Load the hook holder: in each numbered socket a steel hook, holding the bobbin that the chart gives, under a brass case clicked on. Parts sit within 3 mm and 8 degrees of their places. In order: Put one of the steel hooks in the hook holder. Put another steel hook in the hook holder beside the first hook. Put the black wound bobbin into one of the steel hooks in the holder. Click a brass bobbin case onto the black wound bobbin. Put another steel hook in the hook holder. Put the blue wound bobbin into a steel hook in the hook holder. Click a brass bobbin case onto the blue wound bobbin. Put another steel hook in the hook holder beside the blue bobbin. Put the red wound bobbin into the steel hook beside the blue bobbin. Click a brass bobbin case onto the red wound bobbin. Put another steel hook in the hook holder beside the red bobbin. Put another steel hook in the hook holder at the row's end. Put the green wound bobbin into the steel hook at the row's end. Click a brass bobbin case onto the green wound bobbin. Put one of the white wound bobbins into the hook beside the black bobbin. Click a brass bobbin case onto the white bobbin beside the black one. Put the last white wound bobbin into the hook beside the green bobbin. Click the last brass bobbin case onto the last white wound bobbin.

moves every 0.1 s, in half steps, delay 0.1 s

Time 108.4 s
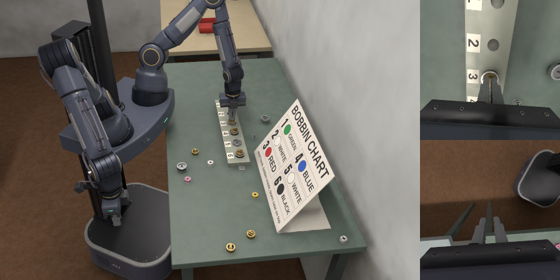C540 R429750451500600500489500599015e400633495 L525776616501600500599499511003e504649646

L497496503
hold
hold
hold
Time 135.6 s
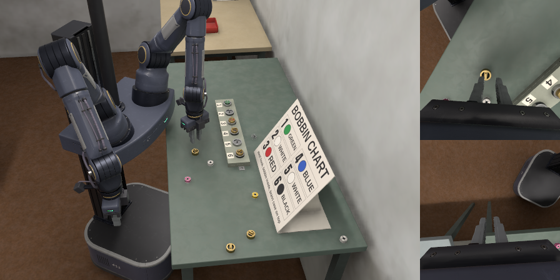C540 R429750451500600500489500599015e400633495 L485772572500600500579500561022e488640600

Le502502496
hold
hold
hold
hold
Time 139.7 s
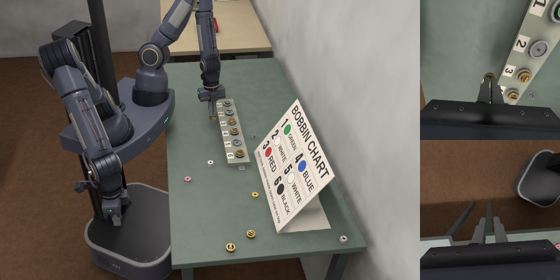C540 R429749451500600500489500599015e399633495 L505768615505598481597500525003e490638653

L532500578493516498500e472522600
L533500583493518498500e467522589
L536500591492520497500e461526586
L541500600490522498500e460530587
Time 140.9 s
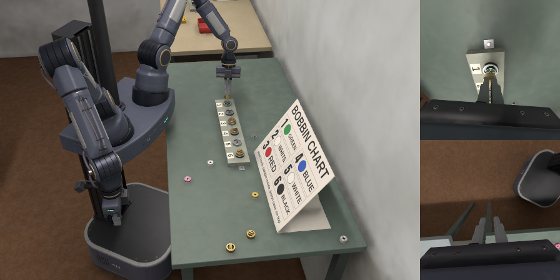C540 R429749451500600500489500599015e400633495 L522768653498594466600500494003e477652688

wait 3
L497498500
hold
hold
L498512507
L499524511
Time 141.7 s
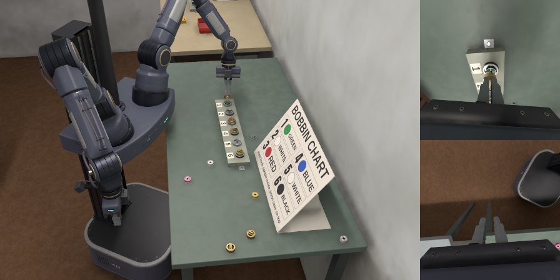C540 R429750451500600500489500599015e400633495 L521769653498594466600500494003e477652689

L498526510
L500520503
L498512491
L497506484
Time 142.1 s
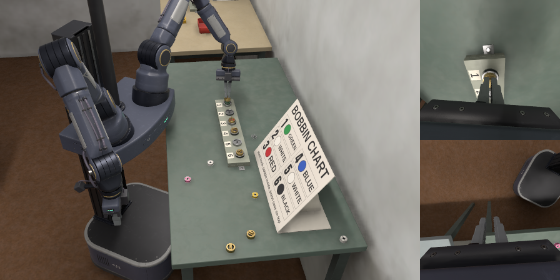C540 R429749451500600500489500599015e400633495 L522774654498594466600500494003e479655690

L497504484510500499500
L496504490518500500500
L499502493523502498500
L497504497520500498500
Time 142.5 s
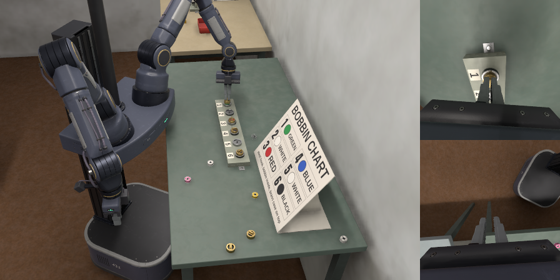C540 R429749451500600500489500599015e400633495 L521775652499597477600500494003e484652684

L498504504516500499500
L499502511513500499500
L498502510517500498500
L497502503523500498500
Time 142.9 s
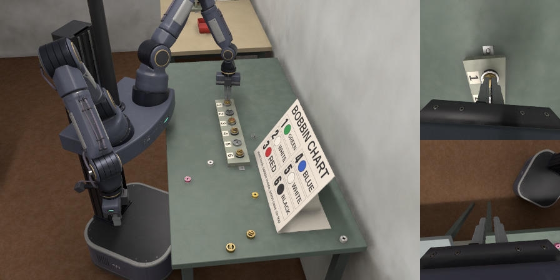C540 R429749451500600500489500599015e400633495 L522775652500599490600499494003e487649677

L497502497523500498500
L499502496518500500500
L499500499
hold
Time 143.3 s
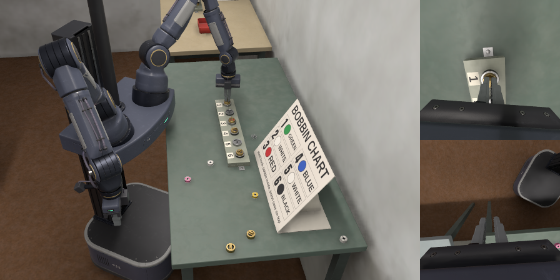C540 R429750451500600500489500599015e400633495 L521776652500600500600500493003e492647669

hold
L499506501
L499512501
L499518501
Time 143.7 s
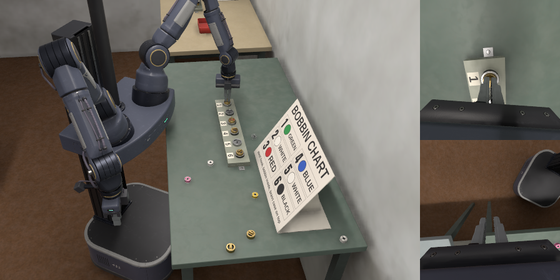C540 R429750451500600500489500599015e400633495 L521776652500600500600500493003e492647669

L499522501
L499522501
L499520501
L499508501
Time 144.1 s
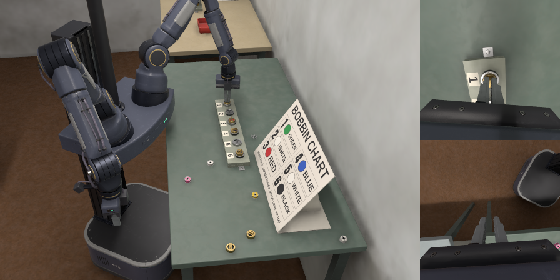C540 R429750451500600500489500599015e400633495 L521777652500600500600500494003e493647669

L499498501500500500512
L499496501
hold
hold
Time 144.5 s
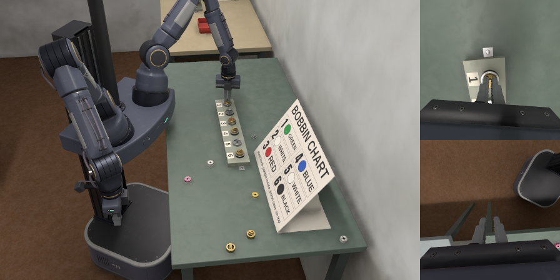C540 R429750451500600500489500599015e400633495 L522776652500600500600500494015e492647669

hold
hold
R486506502499508496500 L499484501500490500500
R474514504499518490500 L497468500500480500500
R457522506501526486500 L497450500500470500500
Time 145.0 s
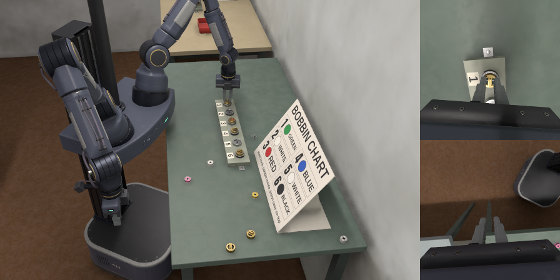C540 R428750451502600500493500600015e398633495 L522774652500600500600500498015e490644668

R450528507499532484526 L496442498500464500500
R442532507498536483500 L496432498499460499500
R440532508497536481500 L493428498499460499500
R443528505495534483500 L493434501499460501500
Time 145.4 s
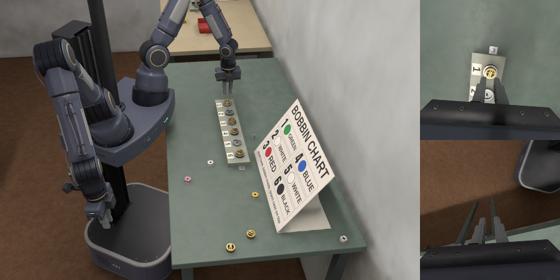C540 R418756453513599498516500599030e394634495 L521762651501600500597499523015e479636666

R449526506497534484500 L494440500499460501500
R463520504496530487500 L496456501500466500500
R474514501495524488500 L497468500500474500500
R486506502498514494500
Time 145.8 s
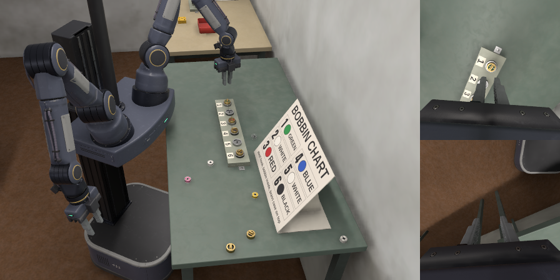C540 R409761453522597491538500593041e388635494 L520751651501600500588499548015e471631663

L499494501
R500498503500500500500 L499500501500500500500
hold
hold
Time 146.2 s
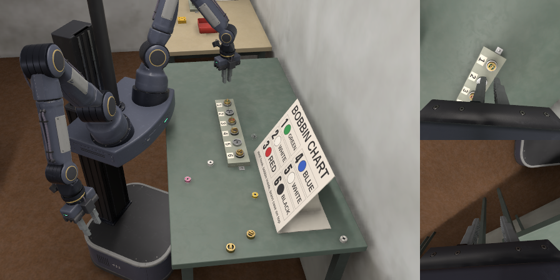C540 R408762453523597489541500591041e388635494 L520750651500600500586500551015e471631663

hold
hold
R500500500
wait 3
B500499502
B500496508
B501492518
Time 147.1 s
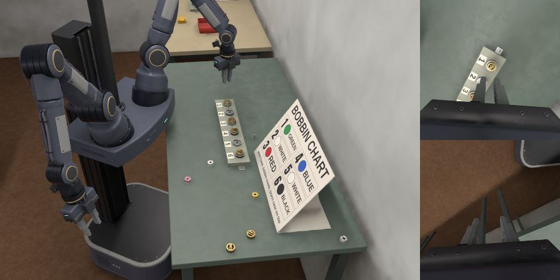C540 R408762453523597489541500591041e388635493 L520750652500600500586500551015e470631663

B502488528
R499502499 B502484537
B502480546
B503477554
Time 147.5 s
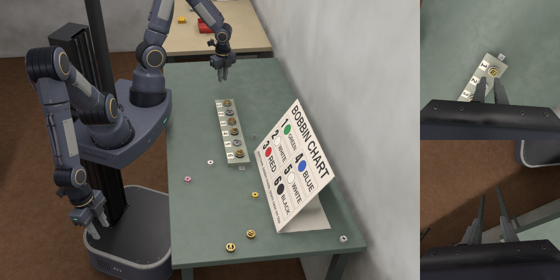C540 R419762449524597492533500594041e397635486 L513750656500600500581500558015e461631663

B504473563
B504470568
B505467575
B505466580
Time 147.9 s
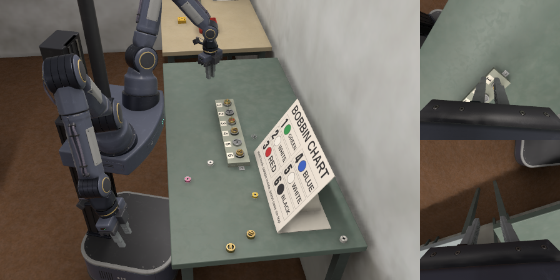C540 R441762442525597496515500599041e414635474 L497750662500600500570500572015e444631660

B506464584
B506463586
B506463586
B506462589
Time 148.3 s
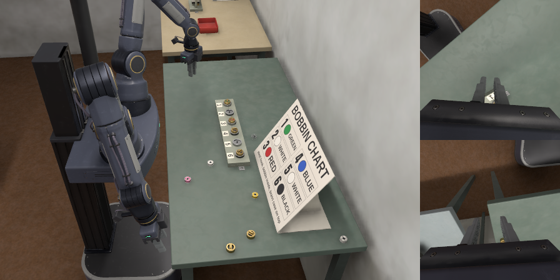C540 R473762439526597502492500600041e439635464 L474750667501600500551500586015e423631652

B506463586
B506464584
B505466578
B505468575
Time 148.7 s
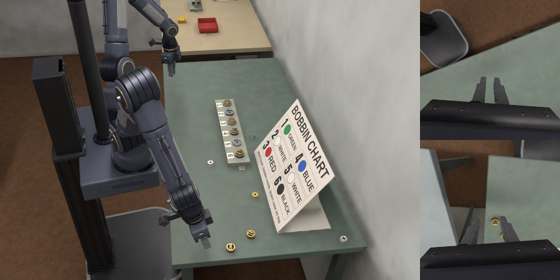C540 R505762444524597508468500595041e465635460 L451750666500600500528500596015e405631639

B505470569
B504473562
B503476556
B502480548
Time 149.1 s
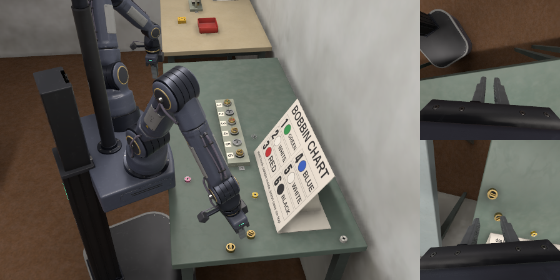C540 R528762454522597513450500587041e486635462 L434750661500600500510500600015e394631626

B502484538
B501488528
B501492519
B501495510
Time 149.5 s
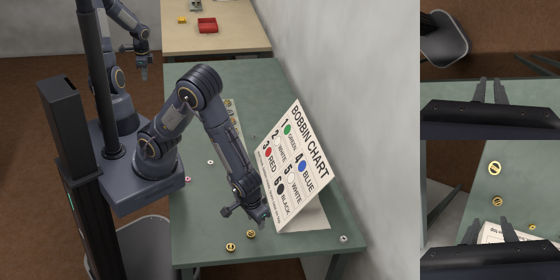C540 R540762461521597515442500581041e495635464 L425750657500600500499500600015e389631620

hold
hold
hold
hold
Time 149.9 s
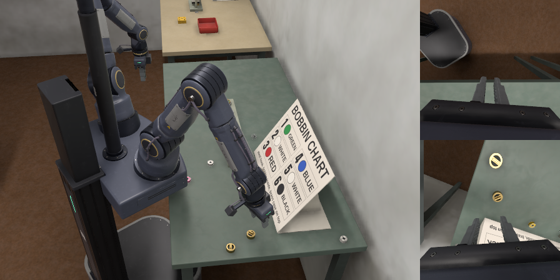C540 R541762462521597515441500581041e496635464 L424750657500600500498500600015e389631619

hold
R519490491
R541480483
R565472477
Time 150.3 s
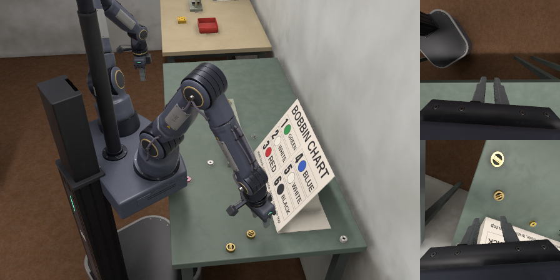C540 R545760460521597515441500581041e497635464 L424750657500600500498500600015e389631619

R581468474
R597464470
R605464471
R608470476
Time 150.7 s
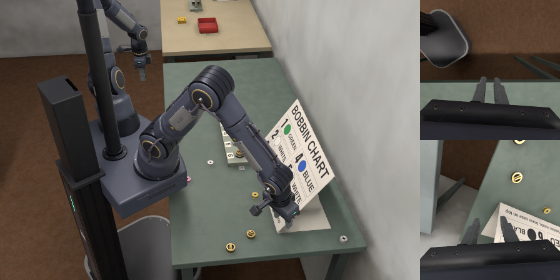C540 R564754454520597515441500581041e503639465 L424750657500600500498500600015e389631619

R610478482500496500500
R615486488500486500500
R614496495499476499500
R615510502500470497500
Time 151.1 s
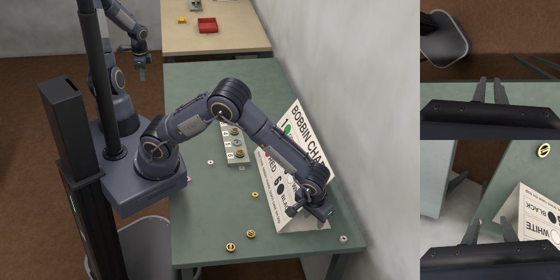C540 R587751452518597517434499575041e516649463 L424750657500600500498500600015e389631619

R608524511500470497500
R600546518500470497500
R586564528499470499500
R563574532499468499500
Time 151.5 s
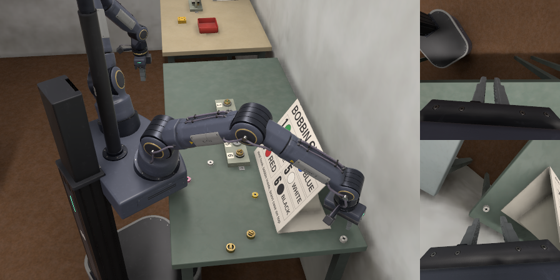C540 R608760455514597521419499559041e531670464 L424750657500600500498500600015e389631619

R542574532500470497500
R520558522500474497500
R507540517501480499500
R502518509499488499500
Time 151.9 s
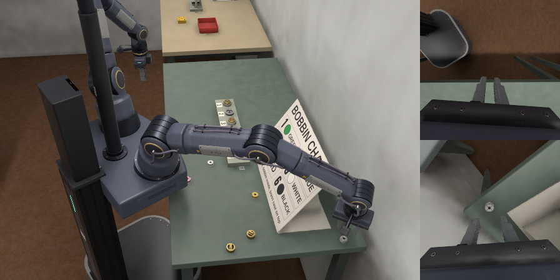C540 R614772461510597524410499543041e537685465 L424750656500600500498500600015e389631619

R500506503
hold
hold
R499520501501500499500
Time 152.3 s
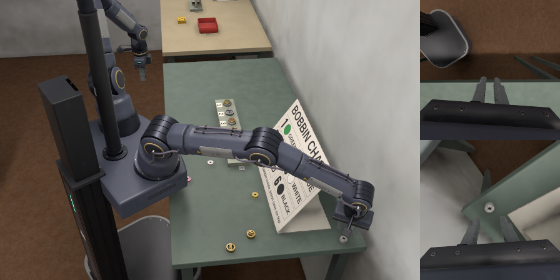C540 R614773461510597523409500541041e538686466 L424750656500600500498500600015e389631619

R500542503
R500554503
R499542501
R497528500
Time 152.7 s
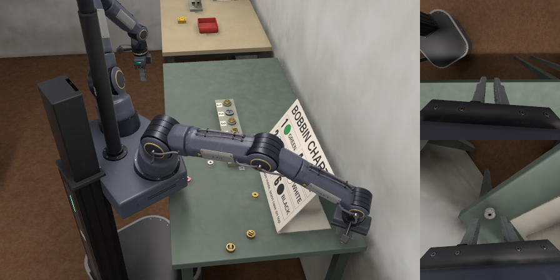C540 R614783461510597524409500541041e539693466 L424750656500600500498500600015e389631619

R499516499
hold
hold
hold
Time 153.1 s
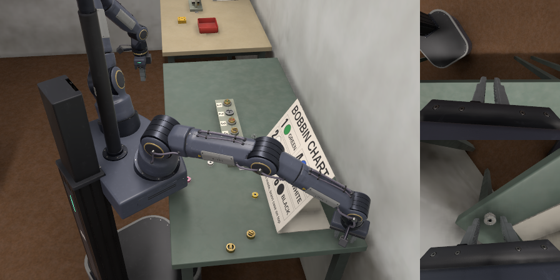C540 R614785461511597524409500541041e539695466 L424750656500600500498500600015e389631619

R497498500500500500460
hold
hold
hold
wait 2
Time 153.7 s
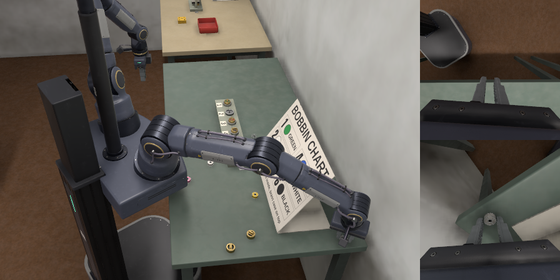C540 R614785461511597524409500541024e539695466 L424750656500600500498500600015e389631619

hold
hold
hold
R499496501
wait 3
R497474500500502500500
R497448500500504500500
R492422497500506500500
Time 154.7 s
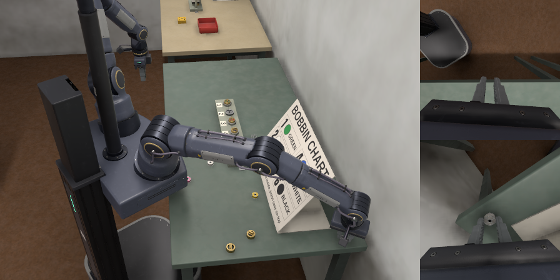C540 R614782461511597524409500542024e539691466 L424750656500600500498500600015e389631619

R483410493500510500500
R473396484500510500500
R459392478500510500500
R448396474501510501500
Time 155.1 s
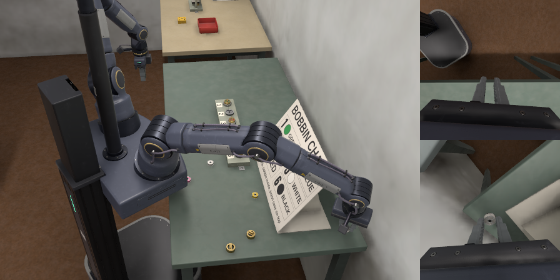C540 R611764459512597522412500547024e532673464 L424750656500600500498500600015e389631619

R442398477501512501500
R436402482501512501500
R428406492500510500500
R420414507500510500500
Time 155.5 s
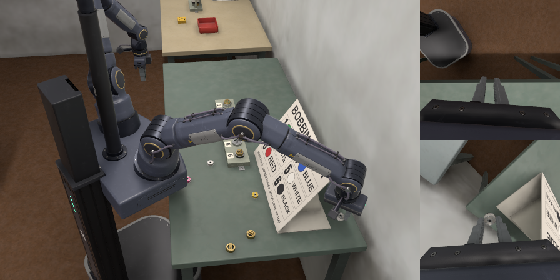C540 R599743455514597522416500555024e519653463 L424750656500600500498500600015e389631619

R415426522500510500500
R414446545501510501500
R413464564501510501500
R419488580501510501500
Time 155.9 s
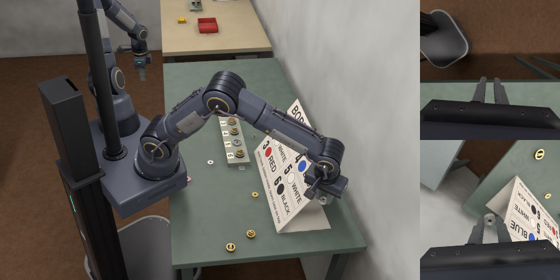C540 R580729463516596521421500561024e503637468 L424750657500600500498500600015e389631619

R424504586500510500500
R432520592500510503500
R441528596501510501500
R448534598501510501500
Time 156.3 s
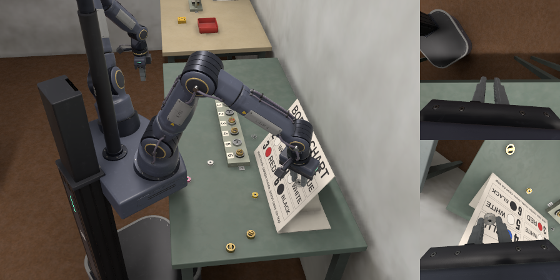C540 R568732479517597519425500566024e493630473 L424750657500600500498500600015e389631619

R450538598500508500500
R452542599
R456542598
R459544598
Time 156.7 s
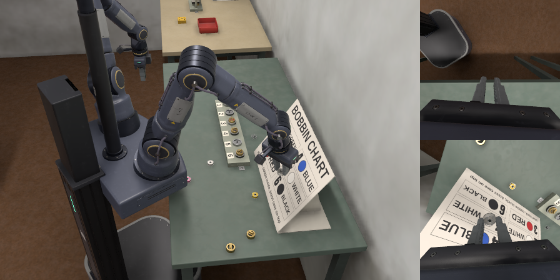C540 R558740499518597518428500570024e493629476 L424750657500600500498500600015e389631619

R460546600
R462546598
R462544598
R463544600
